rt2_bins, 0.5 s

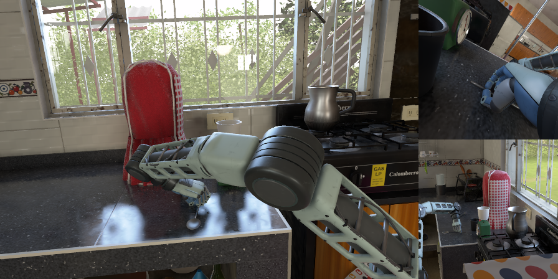R 738 -406 0, -24 -19 -95, -96 21 20, 0, tips 15 31 90, 16 44 92, 5 37 55, -8 33 50, -18 33 45. Camera 755 333 390, -7 -97 -24, -100 8 -5

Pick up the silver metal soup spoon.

0 128 128 148 128 128 128 253 128 128 128 128 128 128 128 129 127 128 129 127 128 129 128
